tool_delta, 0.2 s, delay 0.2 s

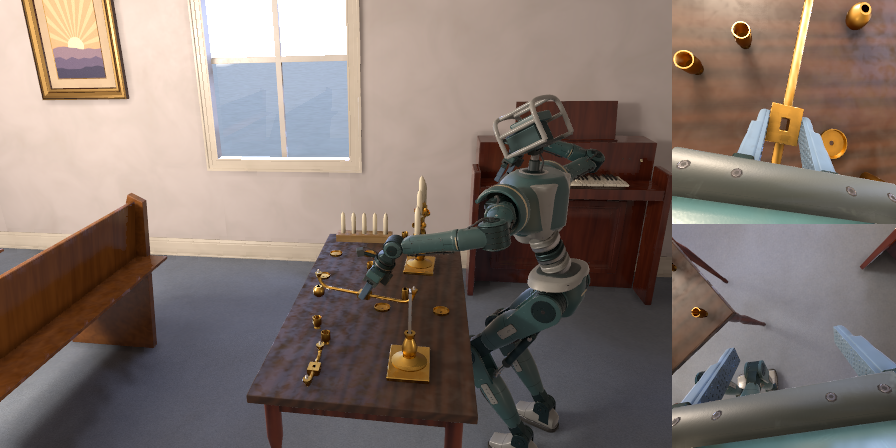R 751 649 2366, -32 91 27, 64 0 77, 110. L 71 815 1567, -44 87 22, 44 -1 90, 34. Base. Camera 930, -1 34 94, 100 3 0

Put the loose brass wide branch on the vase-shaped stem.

R500501500 L487475460517501469466 B500500500
